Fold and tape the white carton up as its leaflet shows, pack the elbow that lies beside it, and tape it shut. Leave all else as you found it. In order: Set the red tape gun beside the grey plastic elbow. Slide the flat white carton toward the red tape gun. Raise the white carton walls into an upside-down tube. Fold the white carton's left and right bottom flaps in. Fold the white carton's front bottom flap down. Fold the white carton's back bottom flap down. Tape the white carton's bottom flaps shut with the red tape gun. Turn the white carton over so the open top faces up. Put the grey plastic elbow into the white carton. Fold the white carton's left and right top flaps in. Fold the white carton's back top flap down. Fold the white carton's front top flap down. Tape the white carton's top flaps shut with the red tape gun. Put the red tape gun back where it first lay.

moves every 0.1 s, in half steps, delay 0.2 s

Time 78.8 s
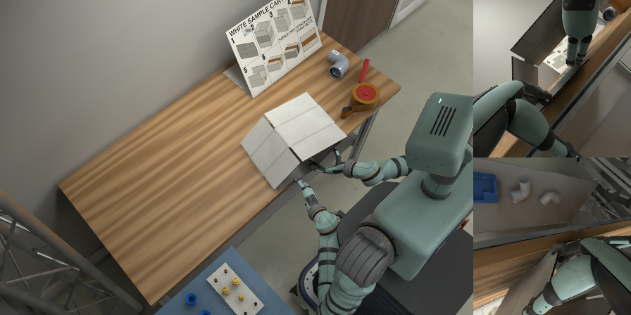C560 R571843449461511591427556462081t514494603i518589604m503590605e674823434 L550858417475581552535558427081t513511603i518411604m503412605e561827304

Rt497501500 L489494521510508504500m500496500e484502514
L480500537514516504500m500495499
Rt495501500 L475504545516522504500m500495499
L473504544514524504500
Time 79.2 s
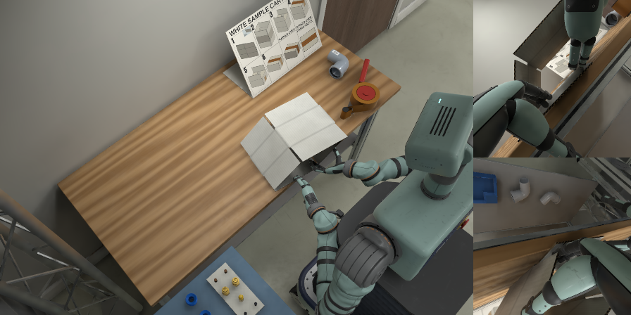C560 R571843449461511591426556462081t515494603i518589604m503590605e674823434 L549857420474578557532563429081t513511603i518411604m503415606e559827306

L481506529510516504500
L495510509
Rt495500499 L500510500
Rt496504502i502502499m500498500 L500508498
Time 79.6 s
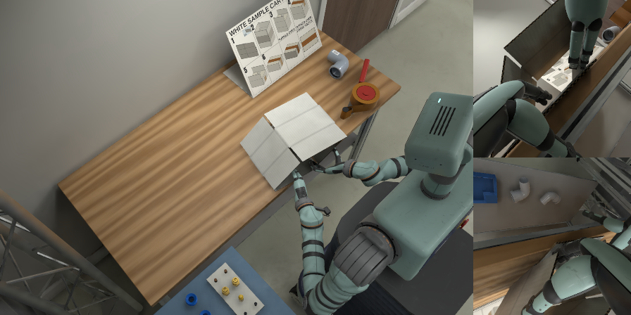C560 R571843449461511591426556462081t515494603i518589604m503590605e674823434 L544859430481571568519571432081t513511603i518411604m503411605e552828312

R504494501495496507500t497508502i501500500m500492500 L500506498
R506488503487492518500t498512501m500487500
R507484505484490524500i499499501m500487501 Lm500503501
R509484505484490526500t498507499m500488500 Li500503501m500504501
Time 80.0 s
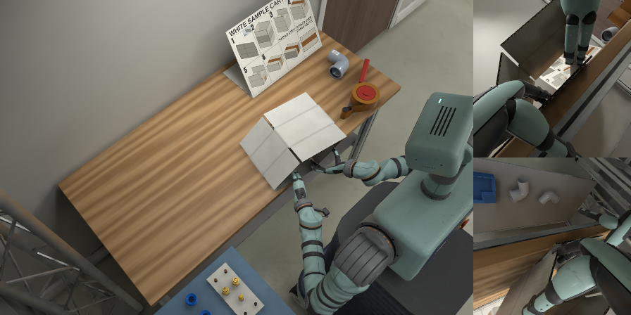C560 R571843449460511591425553460079t514497605i519590604m503587605e675822434 L544860430481570569519571432081t513511603i518409603m503408605e553828313

R509484505484490526500t498505500i499497501m500493500e532480515 Lm501505501
R507484505484490526500t498510499i499486502m500496499e531482509 Li500504501
R507484507484490526500t499525496i499477501m500491499e531486497 Li500504502m501506501
R507484507484490526500t500535491i500472499m501488498e530492487 Li500505502
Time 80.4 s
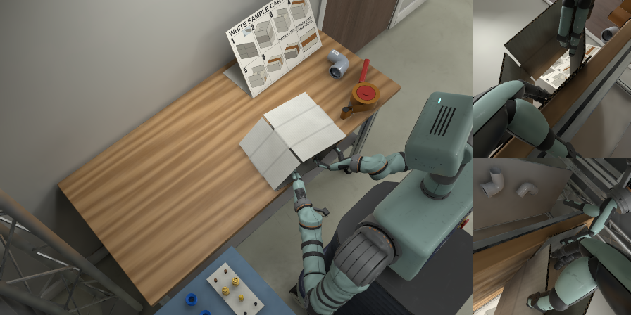C560 R573841450451515586420532449060t515507605i518587605m503572605e683818438 L544860430481570569519571432081t513511603i518409603m503408605e553828313

R507484505484490528500t500530491i500478496m501488498e527500472 Lm501506501
R505486505484490526500t497491502i501498498m500498501
R498484510489494517500t496473504i501511500m500507502 Li501504501m501505501
R489480519t496468504 L502502498m501505501
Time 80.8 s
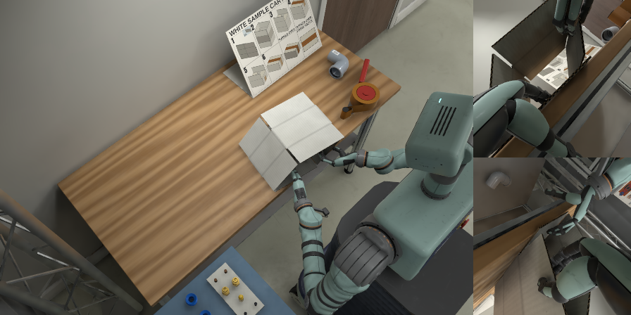C560 R574838452442515580420509441012t516534600i517557605m504560603e690816435 L544860430481570569519571432081t513510603i517410604m503409605e553828313

R482480526t496476500i500507500
R480478525
R470472508t497494499 Lm501506502
R460468484t497500499
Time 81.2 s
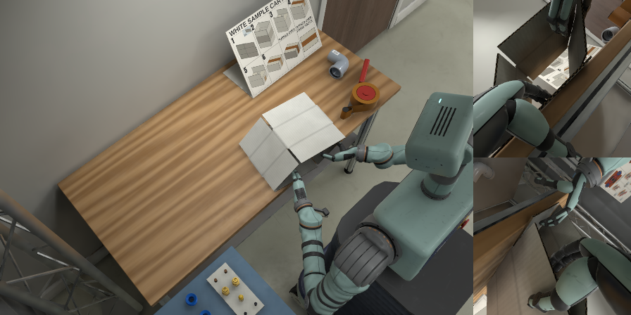C560 R572835455439515578421500438050t514504605i518567605m504567605e689816436 L544860430481570569519571432081t513510603i518410604m503410605e553828313

R454470473t497504500 Li501505502
R450474470t498507500
R446484467t498509501
R446492467500498500500t500510500 L502502498i500505501m500507501
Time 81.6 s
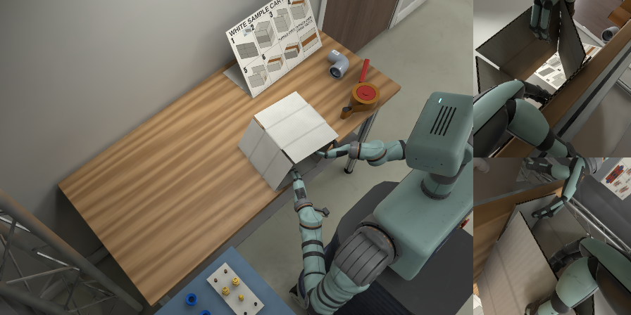C560 R564829454439514578421500439056t512499604i518568605m504567605e681816442 L544860430481570569519571432081t513511603i518410604m504409606e553828313

R454498473t501510500
R465504478t502511500
R471506481t503510500 Li500505501
R471506481 Li500507502m501507500
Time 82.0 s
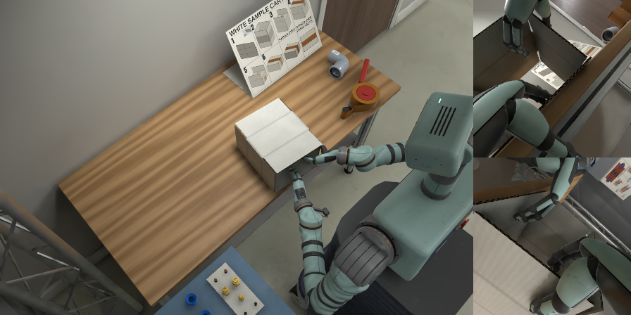C560 R553827448439514578421500438049t510506604i518568605m504567605e669820442 L544860430481570569519571433081t513511603i518411604m503410606e553828313

R471510481t504506500 Li500509502
R472514484 Li500510503
R474516484t503503501e473508490 Li500511503
R474516482t503502501 Li500512503
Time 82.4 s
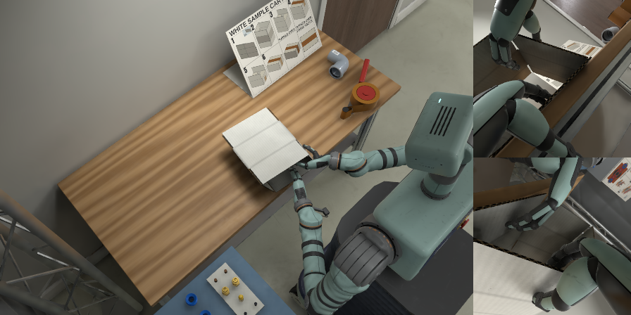C560 R546830444439514578421500438042t511513604i518568605m504567605e663823439 L544860430481570569519571433081t513511603i518412604m503410605e553828313

R481510489t503501501 Lm501506501
R494502497t502501500 Li500513503
R521484511t501500500
R549468526
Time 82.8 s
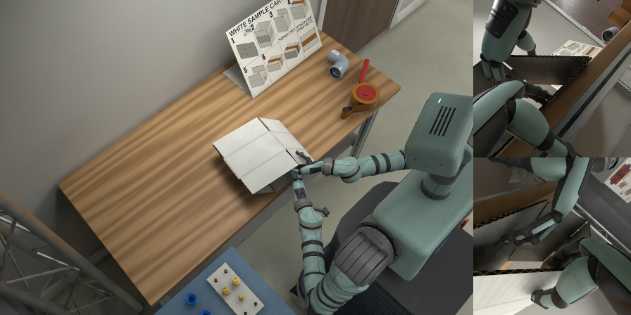C560 R541833440439514578421500438041t513514605i518568605m504567605e658824436 L544860430481570569519572433081t513511603i518413605m504411605e553828313

R556478529504504503500t501492500i500506500m500506500 Lm500505501
R553502524507510505500t501487500i500509500m500510500 Li499513502m500504501
R549516522509512507500t500487499
R548518520511512508500t499494500
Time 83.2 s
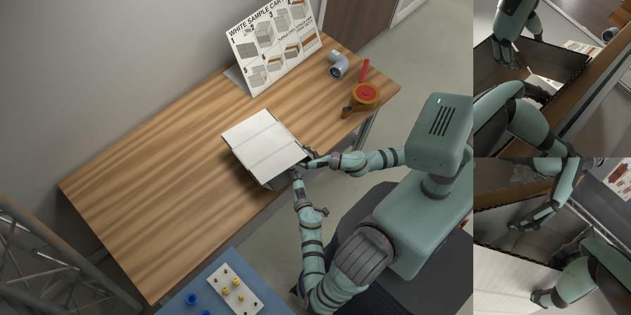C560 R549830445439513578421500439044t514512605i518569605m504569605e665822439 L544860430481570569519572433081t513511603i518413605m504412605e553828313

R548518518511512506500e541508444 Li500513503
R546518517511514508500t499501500e535506445 Li500514503m500503501
R530512513507510505500e521504459 Li500513503
hold
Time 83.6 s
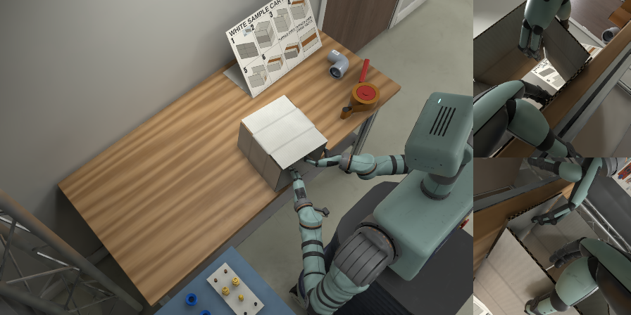C560 R560834450446505584416500446063t514501605i518576605m504577605e676824428 L544860430481570569519572433081t513511603i518413605m504411605e553828313

hold
hold
Lm501503500
Lm501502500
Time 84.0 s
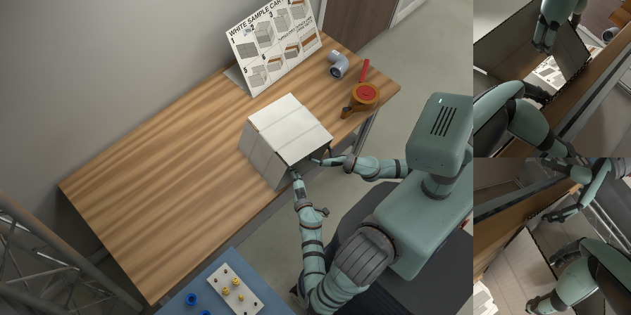C560 R564835452449501586414500449062t513502605i518577605m504577605e679825423 L544860430481570569519572433081t513511603i518413605m503411606e553828313

L502498498
L502480498
L505466483500500500500
L514462450510500504500m499498500
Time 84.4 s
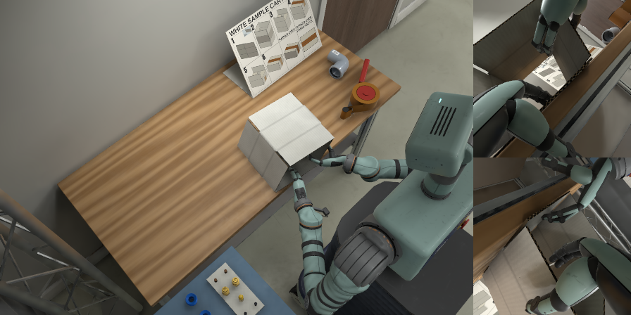C560 R564835452450501586414500450062t513502605i518577605m504577605e679825423 L544860430481570569519571433081t513511603i518414605m504412605e553828313

L522466426519498505500i500492499e522486426
L522470424523498506500i500487497
L516472438521500511500t500496501i500497498m500504500
R500498500 L506476458511504522500t500490501i500500499m500510500
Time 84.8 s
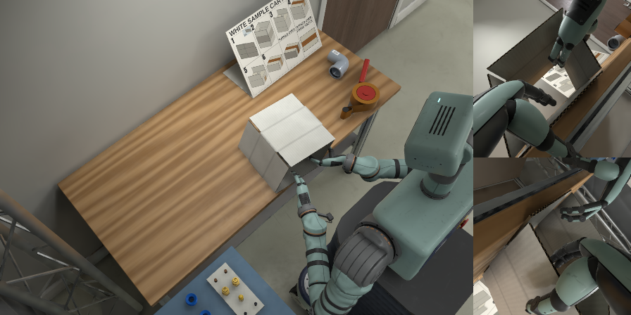C560 R564835452450501586414500450062t513502605i518577605m504577605e679825423 L547853421479565573518576437081t513511603i518423607m504411606e556826303

R502498500500502500500 L500482476501506531500t500492501i500501499
R506498499500506500500 L494486489499508534500t500494500i500502499m500504499
R511498496500508500500 L488488496499508534500t500498500i500501500
R511498496500508500500 L488488496499508534500t500490501i500507501m500503500
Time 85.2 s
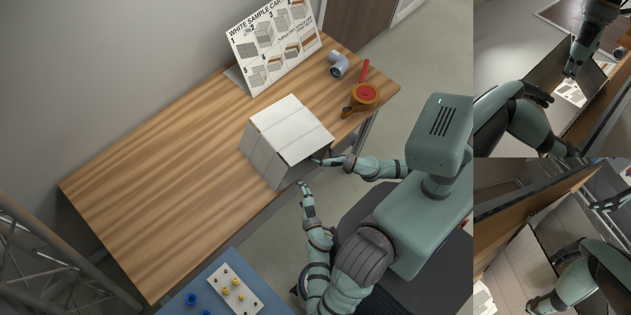C560 R564835452450501587413500450062t513502605i518577605m504577605e679825423 L548848411472555578504582443071t513503605i518419606m503419606e550821294

R509498497500508500500 L488488496499508534500t500499500i500501500m500501500
L488488498499508534500
L488488498499508534500
L488488498499506534500
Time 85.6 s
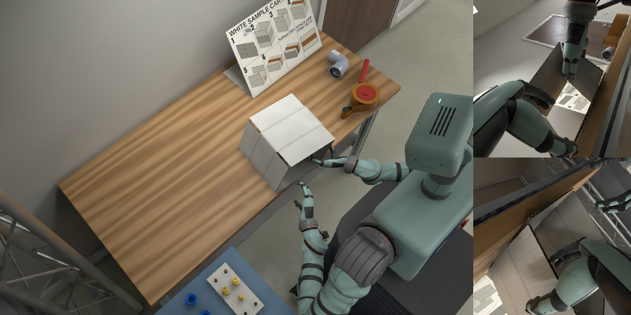C560 R566835452455501589411500455062t513502605i518577605m504577605e679826419 L545845410463548580479579443061t513496605i518423606m503422605e543819294

L488488496499506534500t500501500
L488488496499508534500
L488490496497508534500
L488490498497508534500
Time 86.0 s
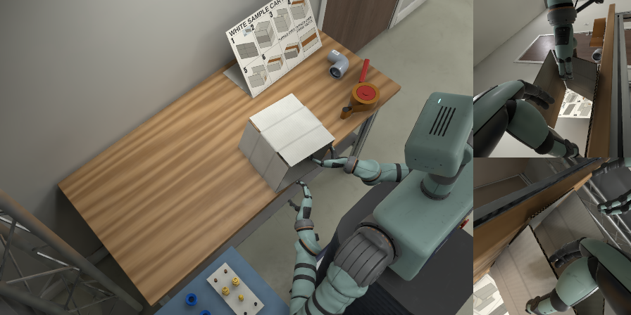C560 R566835452456501590410500456062t513502605i518577605m504577605e679826419 L542843410456538581456570443066t513499605i518421605m503421605e537816293

L488488498499508532500
L488488496499506532500e482488497
L488490496499506534500e482488497
L488490498497508534500e478484499
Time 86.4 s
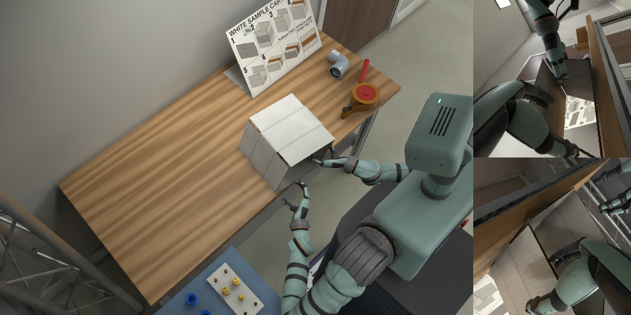C560 R566835451456501590410500456062t513502605i518577605m504577605e679826419 L539841409452528584436555446066t513500605i518421605m503421605e531813294

L486488498497508534500
L486488496499508534500
L488488496499508534500
L488488498499506534500
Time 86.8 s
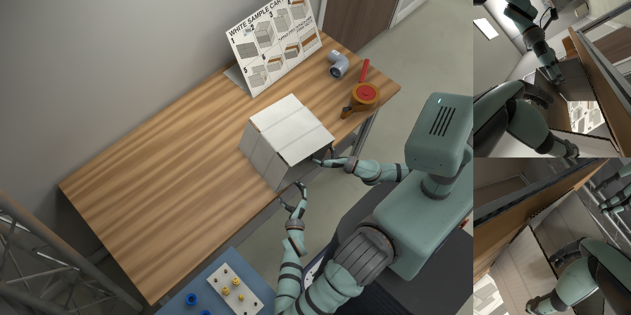C560 R566835452456501590410500456062t513502605i518577605m504577605e679826419 L536839409451517586422535449066t513500605i518421605m503421605e526809293

L486490500499506534500
L485490506497508534500
L483492516498506528500
L479494531500504514500
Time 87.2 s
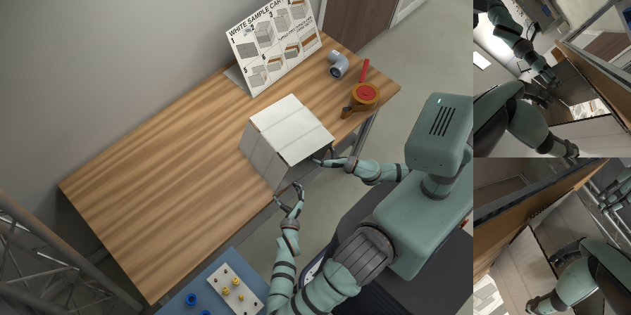C560 R566835451456501590410500456062t513502605i518577605m504577605e679826419 L533836409453505588413512453066t513500605i518421605m503421605e521805293

L475494545
L473494555
L472496560
L472498562
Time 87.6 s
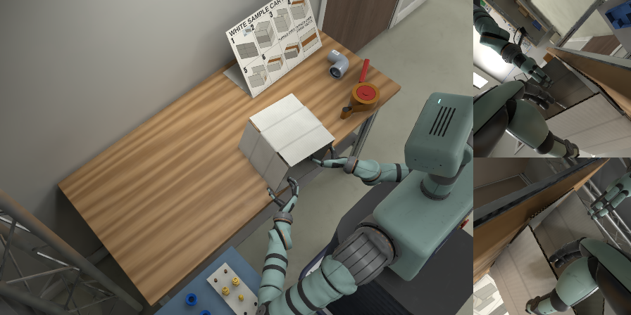C560 R566835451456501590410500456062t513502605i518577605m504577605e679826419 L528835415456500590410500456066t513500605i518421605m503421605e516804300

L478498551e493506547
L488496524e499506522
Le499502504
L502496498
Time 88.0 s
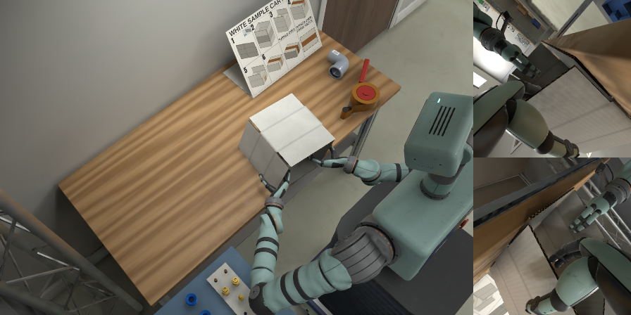C560 R566835452456501590410500456062t513502605i518577605m504577605e679826419 L521836428456500590410500456066t513500605i518421605m503421605e512804312

Rt499504500i500495500m500496500 Lt500496500i500505500m500505500
Rt499505500i500494500m500495500 Lt500495500
Rt500505500m500495500 Li500505500m500505500
Rt500504500i500495500m500495500 Lt500496500i500505500m500505500
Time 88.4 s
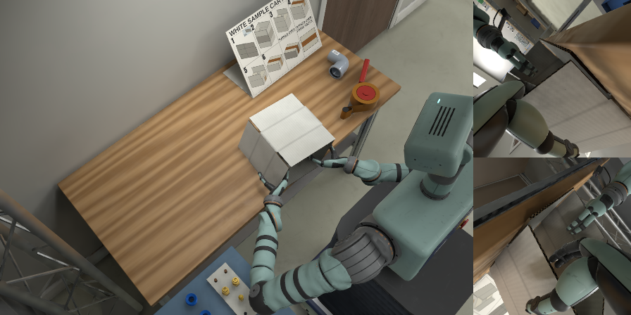C560 R566835451456501590410500456061t513503605i518576605m504576605e679826419 L521835429456500590410500456064t513499605i518423605m503422605e512805313

Rt500504500i500495500m500495500 Lt500496500i500505500m500505500
Rt500504500i500495500m500495500 Lt500496500i500505500m500505500
Rt500504500i500495500m500495500 Lt500496500i500505500m500505500
Rt500504500i500495500m500495500 Lt500496500i500505500m500505500
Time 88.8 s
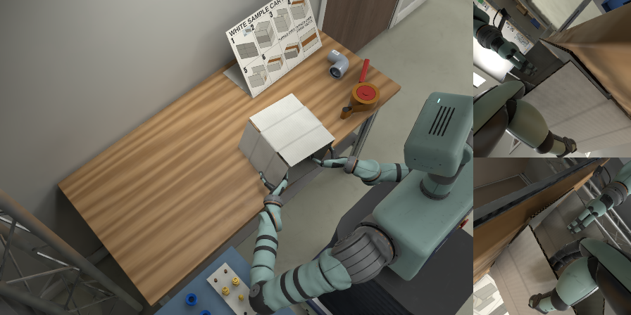C560 R566835452456501590410500456048t513508605i518568605m504570605e679826419 L521835429456500590410500456052t513494605i518429605m503429605e512805313

Rt500504500i500495500m500495500 Lt500496500i500505500m500505500
Rt500504500i500495500m500495500 Lt500496500i500505500m500505500
Rt500504500i500495500m500495500 Lt500496500i500505500m500505500
Rt500504500i500495500m500495500 Lt500496500i500505500m500505500
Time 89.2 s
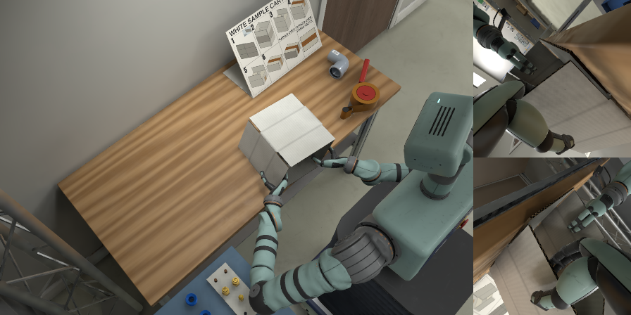C560 R566835452456501590410500456038t513513605i518562605m504563605e679826419 L521835429456500590410500456041t513489605i517435605m504435605e512805313

Rt500505500i500495500m500495500 Lt500496500i500505500m500505500
Rt500505500i500495500m500495500 Lt500495500i500505500m500505500
Rt500505500i500495500m500495500 Lt500495500i500505500m500505500
Rt500505500i500495500m500495500 Lt500495500i500505500m500505500
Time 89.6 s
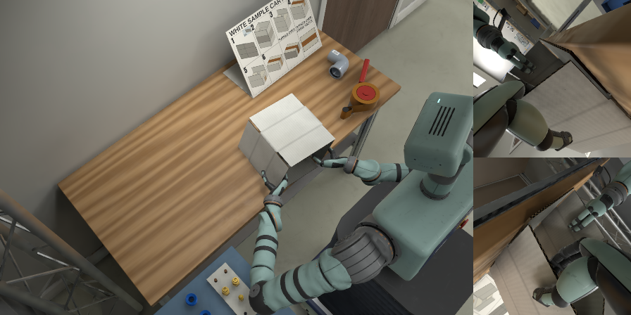C560 R566835452456501590410500456027t513518605i518556605m504557605e679826419 L521835429456500590410500456031t513485605i517442605m504441605e512805313

Rt500505500i500495500m499494500 Lt500495500i500505500m500505500
Rt500505500i500495500m499494500 Lt500495500i500505500m500505500
Rt500505500i500495500m500494500 Lt500495500i500505500m500505500
Rt500505500i500495500m500494500 Lt500495500i500506500m500505500
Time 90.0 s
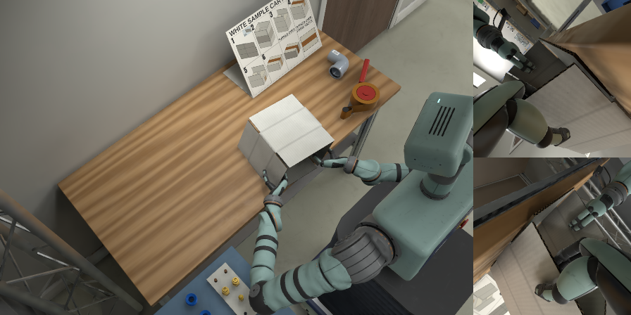C560 R566835452456501590410500456015t513523605i518550605m504551606e679826419 L521835429456500590410500456019t513479605i517448605m504447605e512805313

Rt500505500i500494500m500495500 Lt500495500i500506500m500506500
Rt500506500i500499500 Lt500495500i500506500m500500499
Rt500504499i500495498m500498499 Lt500495500m500499499
Rt501516493i499487494m501495496 Lt500494499
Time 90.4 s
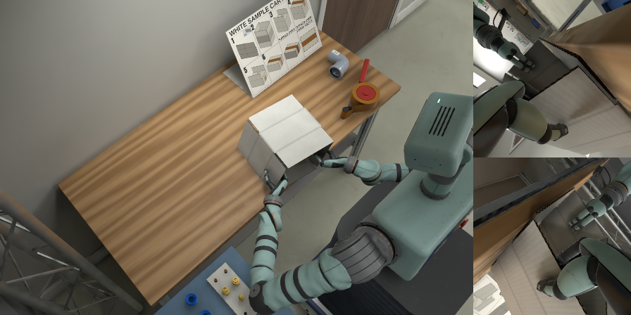C560 R566835451456501590410500456004t513529605i518546606m503544606e679826419 L521835429456500590410500456008t513473605i517454606m504451606e512805313

Rt502524488i498481491m501492495 Lt500496499i500504499m500502500
Rt502520491i498485493m500495497 Lt501484494i499512495m500507498
Rt502522490i497483492m500495498 Lt503473486i498520489m500511495
Lt505468482i497523487m501511494
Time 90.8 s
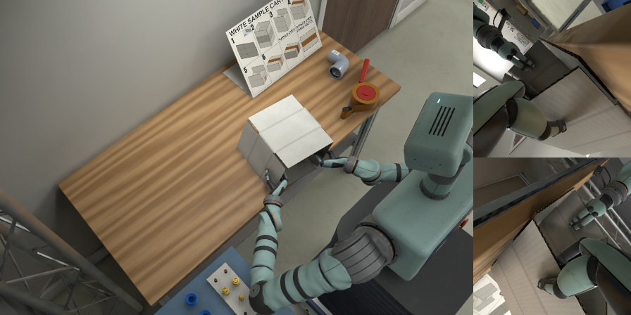C560 R566835452456501590410500456000t514531604i519544606m504540604e679826419 L521835429456500590410500456003t513469605i518457606m503451605e512805313

hold
Rt502525488i498481490m501494497 Lm501511494
Rt502528485i497479489m501494496
Rt502531483i497477487m500493495 Li497523487
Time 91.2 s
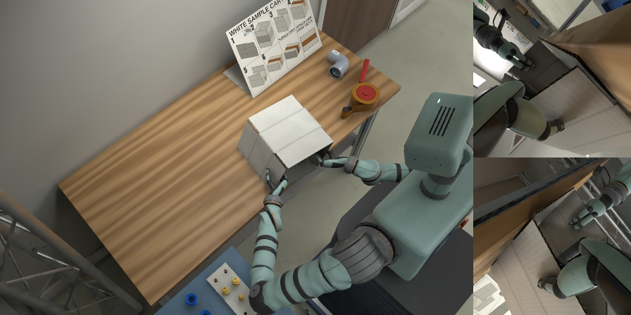C560 R566835451456501590410500456000t514531604i519544606m503539604e679826419 L521835429456500590410500456000t512467604i518459605m504453605e512805313

Rt502528485i498480489
Rt502531483i498479488m498491495
hold
hold
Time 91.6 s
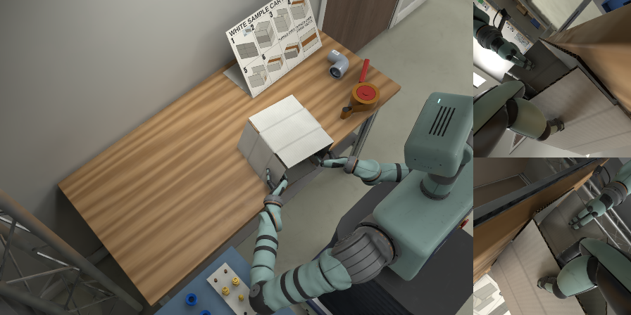C560 R566835451456501590410500456000t515531604i518543605m507540604e679826419 L521835429456500590410500456000t512467604i518459605m505453605e512805313

hold
hold
Lt508470483
hold
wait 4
